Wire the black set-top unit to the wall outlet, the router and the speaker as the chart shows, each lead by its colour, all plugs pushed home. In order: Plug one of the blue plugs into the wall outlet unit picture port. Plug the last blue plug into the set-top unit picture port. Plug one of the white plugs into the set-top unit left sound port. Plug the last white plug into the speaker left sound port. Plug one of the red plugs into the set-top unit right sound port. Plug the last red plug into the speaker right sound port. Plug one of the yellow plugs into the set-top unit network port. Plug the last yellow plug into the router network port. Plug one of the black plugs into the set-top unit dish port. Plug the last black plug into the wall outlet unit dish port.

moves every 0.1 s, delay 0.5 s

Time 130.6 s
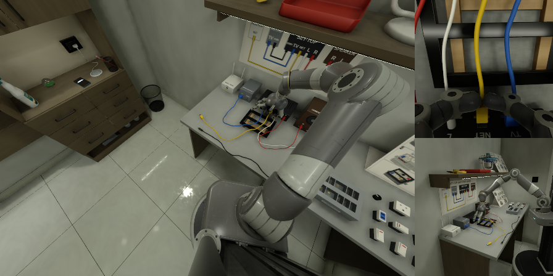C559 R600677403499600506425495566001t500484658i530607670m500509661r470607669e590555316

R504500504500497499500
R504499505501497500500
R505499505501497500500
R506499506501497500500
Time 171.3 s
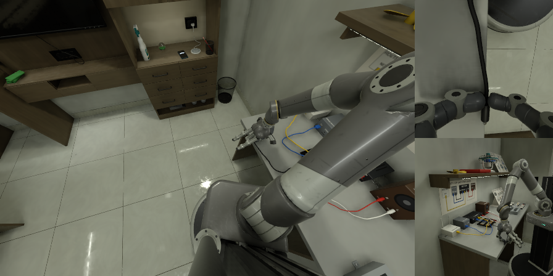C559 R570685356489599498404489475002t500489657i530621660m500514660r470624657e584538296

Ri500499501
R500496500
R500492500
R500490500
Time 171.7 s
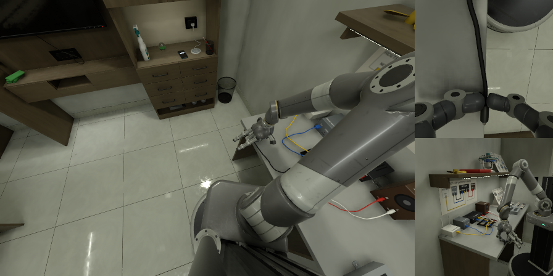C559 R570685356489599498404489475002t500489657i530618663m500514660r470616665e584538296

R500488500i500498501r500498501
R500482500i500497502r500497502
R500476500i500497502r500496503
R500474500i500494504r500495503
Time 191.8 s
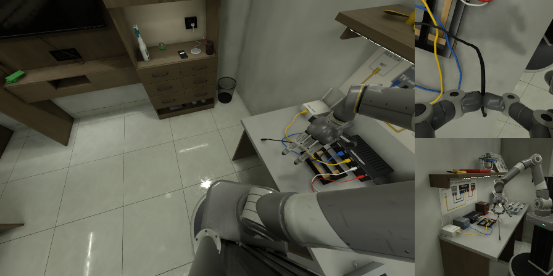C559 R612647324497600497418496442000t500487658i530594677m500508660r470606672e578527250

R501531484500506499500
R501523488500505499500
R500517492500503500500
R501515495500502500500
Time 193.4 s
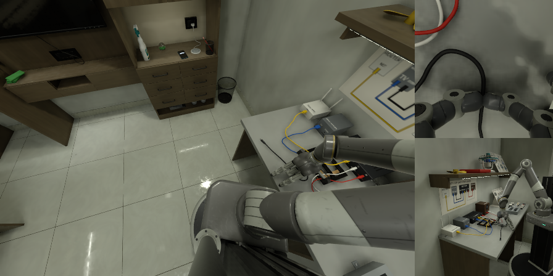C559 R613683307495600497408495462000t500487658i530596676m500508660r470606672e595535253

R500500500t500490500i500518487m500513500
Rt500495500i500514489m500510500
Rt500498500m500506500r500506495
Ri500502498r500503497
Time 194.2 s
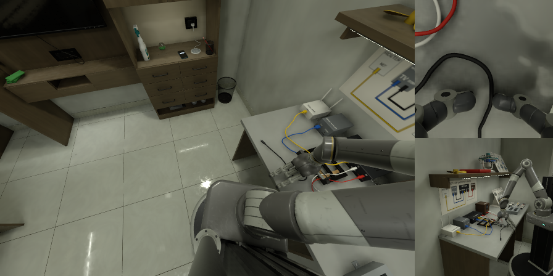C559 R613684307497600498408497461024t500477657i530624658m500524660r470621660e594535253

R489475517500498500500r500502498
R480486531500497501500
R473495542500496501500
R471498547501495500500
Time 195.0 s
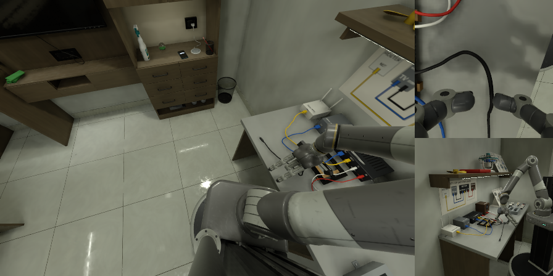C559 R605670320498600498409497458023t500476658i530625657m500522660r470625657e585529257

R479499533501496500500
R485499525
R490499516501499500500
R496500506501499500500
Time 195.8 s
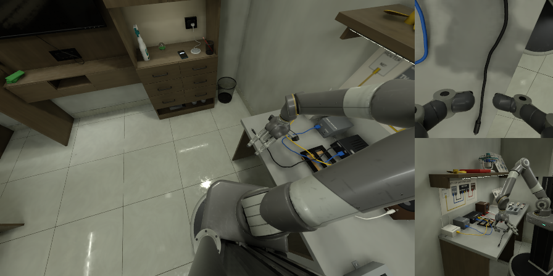C559 R584669352499600499415498447022t500476658i530625657m500522660r470625657e591535278

R493501512500503501500
R487503522500506501500
R483504531500509501500e506512526
R482503532499509501500
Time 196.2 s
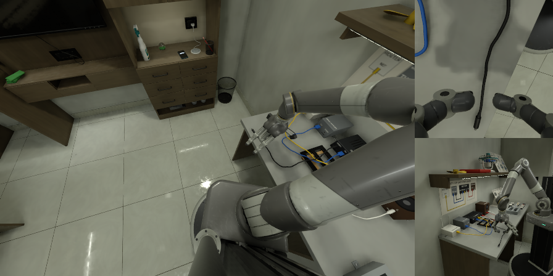C559 R584670353499600499415499447022t500476658i530625657m500522660r470625657e591535279

R485502526499507501500
R490501517500504500500
R496501507501502500500
hold
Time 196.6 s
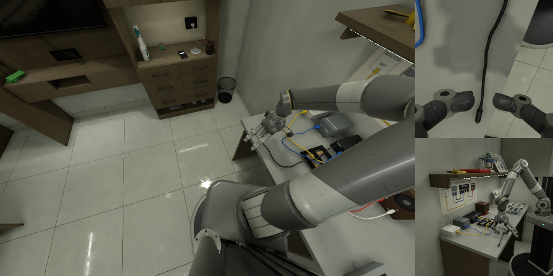C559 R580670360497600499412497453022t500476658i530625657m500522660r470625657e592539287

hold
hold
R500508501
R500517501
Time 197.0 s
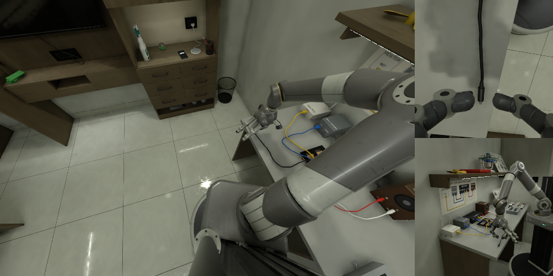C559 R574672369496600498408496461022t500476658i530625657m500522660r470625657e593542294

R500521500
R500520500
R500516499
R500513500
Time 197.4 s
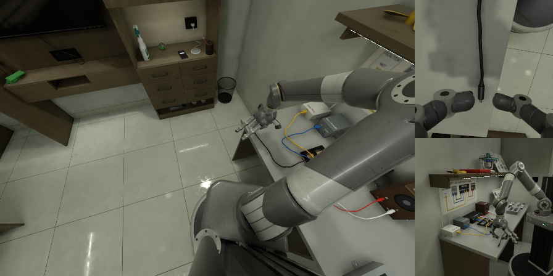C559 R574672370496600499408496461022t500476658i530625657m500522660r470625657e593543294

R500510500
R500508500
hold
hold
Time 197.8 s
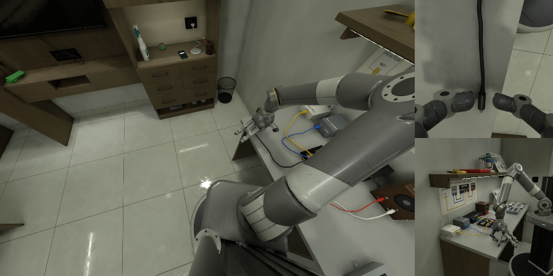C559 R574681370496600499408496461022t500476658i530625657m500522660r470625657e595547299

Rt500503501m500496500
Rt500504501m500495500
Rt500504500m500495500
Rt500504500m500495500
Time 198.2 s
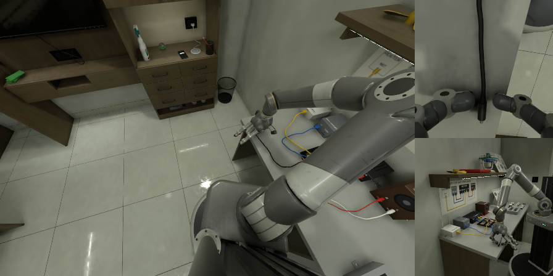C559 R574685370496600499408496461022t500476657i530625657m500522660r470625657e596548301

Rt500503500m500495500
Rt500503500m500495500
Rt500504500m500495500
Rt500504500m500495500
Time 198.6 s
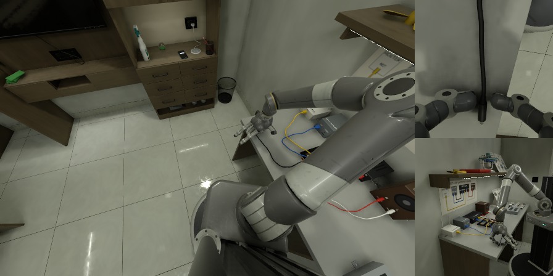C559 R574685370496600499408496461015t500479658i530625657m500517660r470625657e596548301

Rt500504500m500495500
Rt500500499m500498498
R500501500t500503498i500496503m500494496r500496504
Ri500493506r500493506
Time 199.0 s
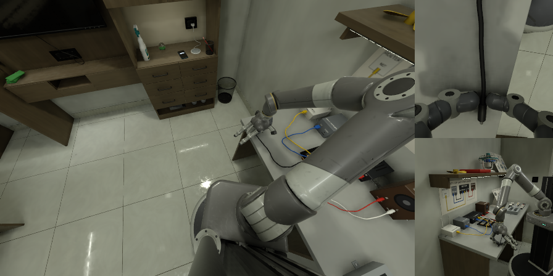C559 R574685370496600499408496461005t500483658i530625657m500511660r470625657e596548301

Ri500492506
Ri500493506m500494498r500495504
Ri500493505r500495504
hold
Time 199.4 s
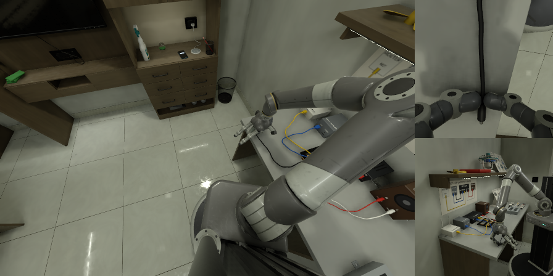C559 R574685370496600499408496461002t500484658i530623658m500510660r470624658e596548301

hold
R500496500
R500492500
R500490500
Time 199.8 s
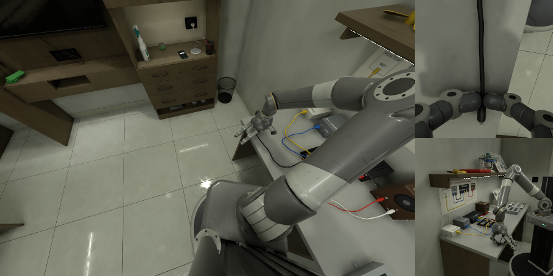C559 R574685370496600499408496461002t500484658i530613666m500509660r470616664e596548301

R500488500
R500482500
R500476500
R500474500
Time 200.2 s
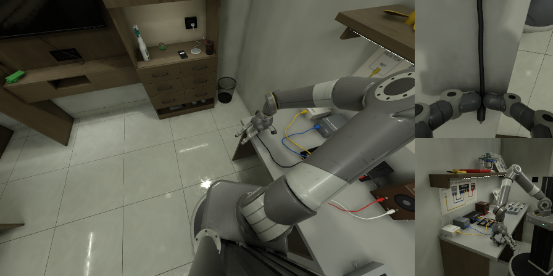C559 R574683370496600499408496461001t500484658i530611667m500509660r470614666e595547300

R500477500
R500487500
R500496500
hold
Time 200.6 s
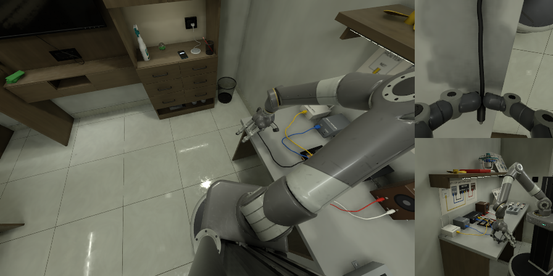C559 R574675370496600499408496461001t500484658i530611667m500509660r470614666e593543296

hold
R504497500500504499500
R510494500500509499500
R514490499500514499500
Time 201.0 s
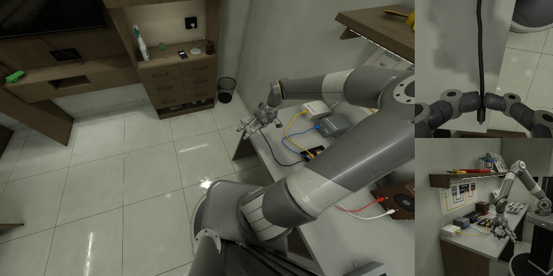C559 R574669370496600499408496461001t500484658i530611667m500509660r470614666e591540292

R518487498500517499500e498495490
R521485498500520499500
R524485499500523499500
R524484499500523499500
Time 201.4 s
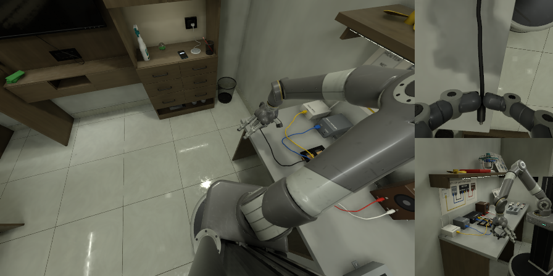C559 R577667370497600499405497470001t500484658i530611667m500509660r470614666e590540291

R525485498500523499500
R526487496499523499500
R528489496499523499500
R529491495500523499500
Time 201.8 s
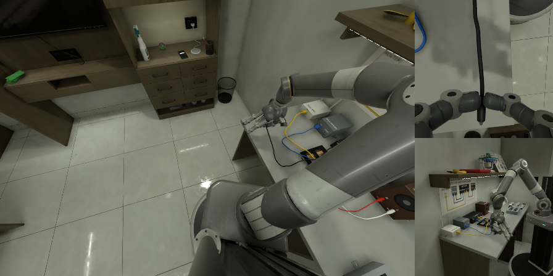C559 R587660369499600500400499502001t500484658i530611667m500509660r470614666e588537287

R530493493500524499500
R532496491499523500500
R533498491500523500500
R534499491500523499500
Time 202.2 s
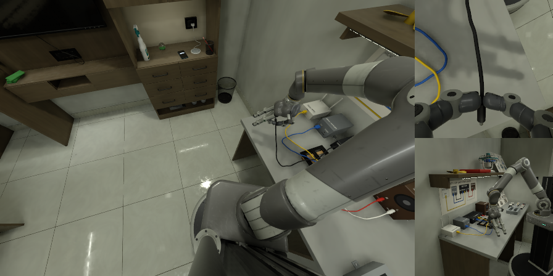C559 R599655367500600500407500538001t500484658i530611667m500509660r470614666e586534284

R534499490500523499500
R535501490500523500500
R538502491501523500500e513507497
R545508494502520501500
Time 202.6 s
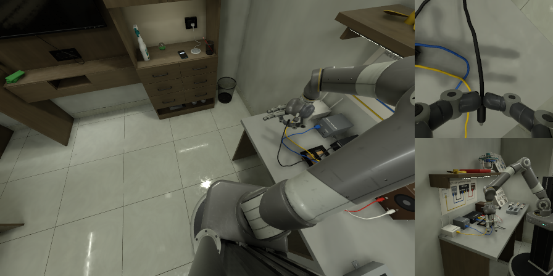C559 R611653364500600500424500565001t500484658i530611667m500509660r470614666e587534282

R552514498503516501500
R554521503505511502500
R551524507506506502500
R542524507506502501500
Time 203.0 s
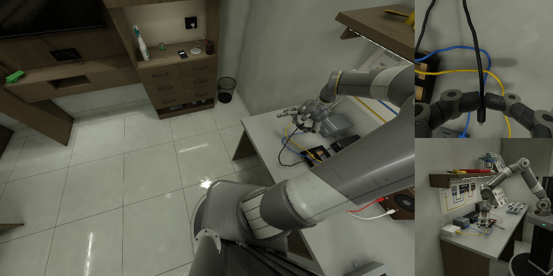C559 R627653360500600500452500588001t500484658i530611667m500509660r470614666e591536281

R532523507505501500500
R523522506
R516522505
R511521504
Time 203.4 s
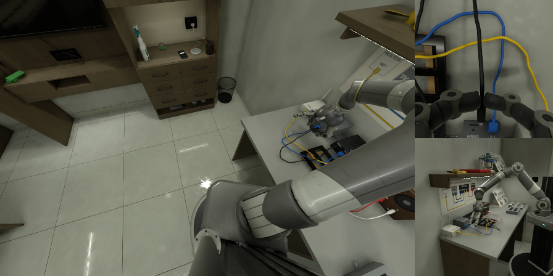C559 R652663361497600507470492595001t500484658i530611667m500509660r470614666e604547283

R509519502
R505511501
R501503501
hold
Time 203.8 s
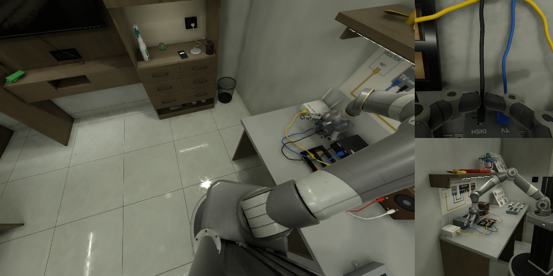C559 R662673364496599510470489595001t500484658i530611667m500509660r470614666e613556285

R499500500501500500500
R500500500
hold
hold
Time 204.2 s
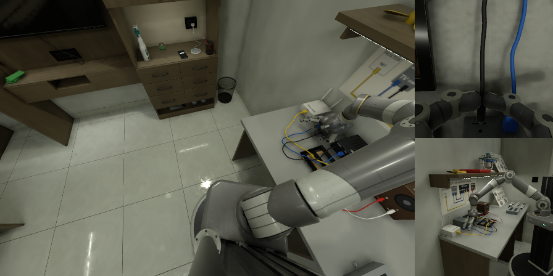C559 R664677364497599511470489595001t500484658i530611667m500509660r470614666e615560287

hold
R502500501
R505501502
R506501502
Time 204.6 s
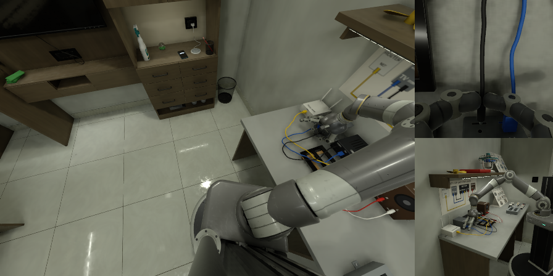C559 R664677364497599512470488595001t500484658i530611667m500509660r470614666e616560286

R506501501
R505500501
R504500502
R504499502
R504499501
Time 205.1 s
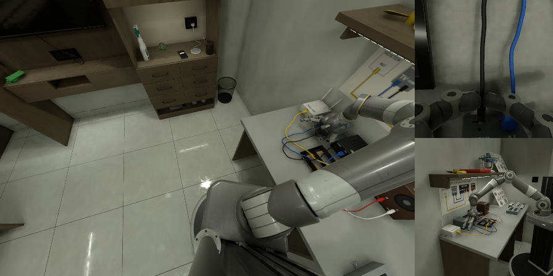C559 R666678365497599512470488595001t500484658i530611667m500509660r470614666e616561287

R503499500
R502499500500501500500t500504498i500498501m500494496r500499501
Rt500505498i500496503m500493496r500498501
R501500500500500500500i500494504m500492496
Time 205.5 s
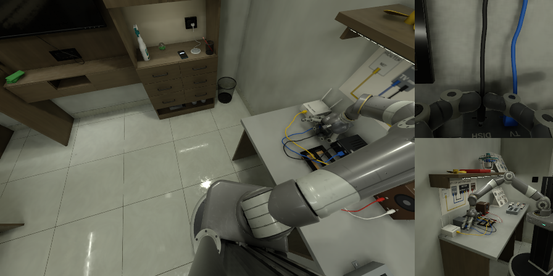C559 R668678365497599512470488595001t500484658i530611667m500509660r470614666e617563288

R502500501t500506497i500493504m500492495r500498501
R503500501500499499500m500491495r500494504
R504499501501498499500t500507497i500494503m500490494r500492505
R505499501501497499500i500494503r500492505
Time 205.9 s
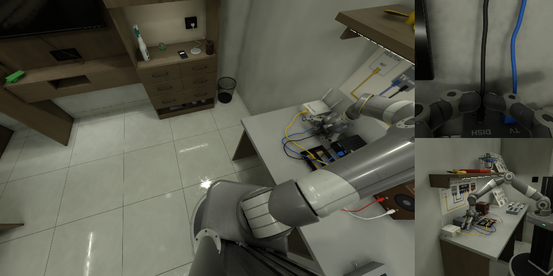C559 R668677365497599511471488595001t500484658i530610668m500509660r470613667e617563288

R506499501500497498500i500494503r500494503
R507499502500497498500i500495502r500495503
R507499502501497498500r500495502
R508499502501498498500
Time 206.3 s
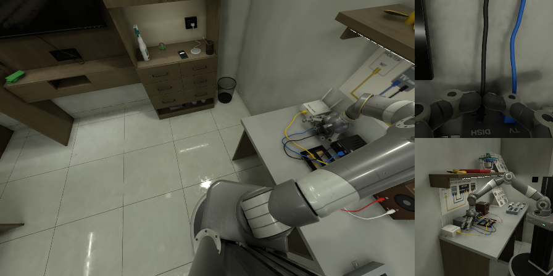C559 R669677366497599512470488594001t500484658i530602673m500508660r470607670e617563288

R509498502501498498500
R508498502501497498500t500507496r500497501
R508498502501497498500
hold
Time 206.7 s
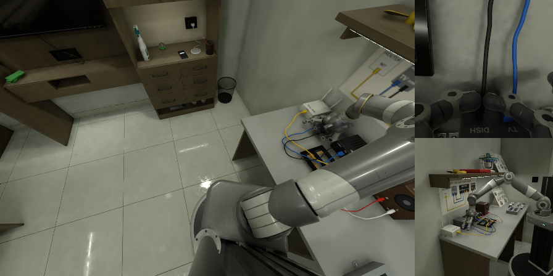C559 R669677366498599512466488593001t500485658i530595676m500508660r470600674e618563288

hold
R503499501e502501497
R499500500
R498500500t500504497i500507497m500495496r500507497
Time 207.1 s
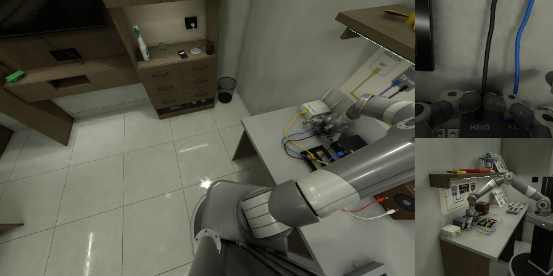C559 R671677366500599513463488592001t500484659i530595676m500508660r470596675e618563288

Rt500499498i500520489m500503498r500517491
Rt500495500i500523486m500509500r500522487
Rt500495500i500519487m500510501r500516489
Rt500495500i500512490r500513490
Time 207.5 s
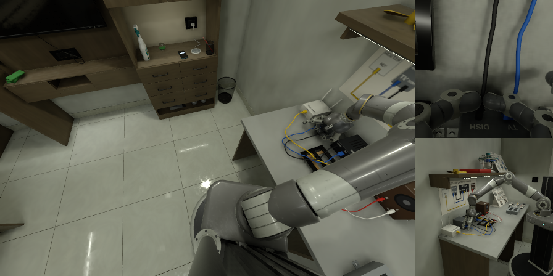C559 R670677366500599513462488592001t500484659i530595676m500508660r470595676e617563287

Rt500498500i500507494r500508493
Rm500501500
R500498499
R497490499r500504496
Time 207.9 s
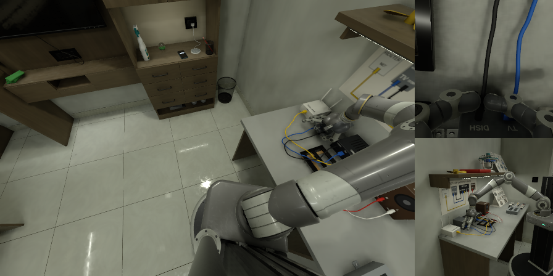C559 R670677366500599513462488592011t500481658i530618663m500516660r470616664e618562286

R492481498499500500500t500496500m500504500
R482473494498500500500t500488501m500512500
R472470488498501500500t500485501m500515500
R467471474497502500500t500488501
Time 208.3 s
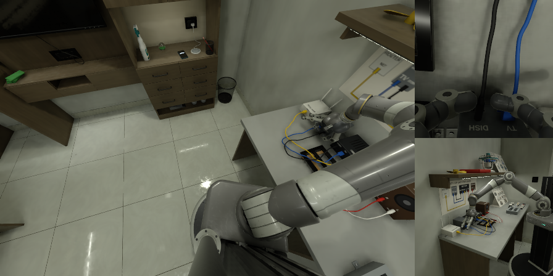C559 R670677366500599513462488592017t500479658i530625657m500519660r470622660e617562286

R465474463496502501500r500504496
R465477457495503501500
R466479456494503501500t500499500
R468481459494502502500t500500499
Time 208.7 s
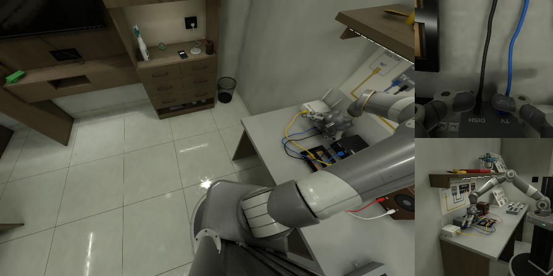C559 R664668364501599512462489592030t500472658i530625656m500526660r470622659e610553283

R473483464495502502500t500500499
R479487472496502501500e476485487
R484491481
R492496490
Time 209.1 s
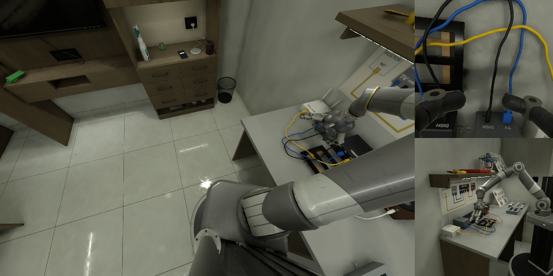C559 R649657348502600506466494594048t500463659i530625656m500534660r470622659e595537273

R498499497
hold
hold
hold
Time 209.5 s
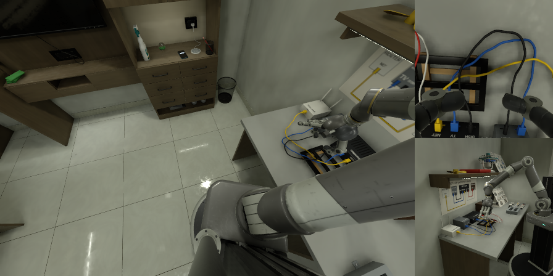C559 R637650333501600501468500595048t500463658i530625656m500534660r470622659e582529267

hold
hold
hold
hold
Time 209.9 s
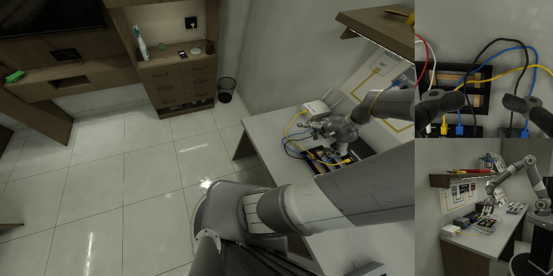C559 R637650332500600500468500595048t500463658i530625656m500534660r470622659e582529267

hold
hold
hold
hold
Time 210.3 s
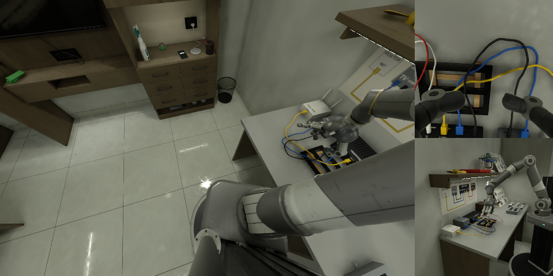C559 R637650332500600500468500595048t500463658i530625656m500534660r470622659e582529267

hold
hold
hold
hold
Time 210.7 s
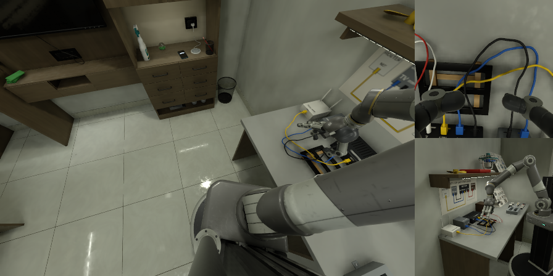C559 R637650332500600500468500595048t500463658i530625656m500534660r470622659e582529267

done
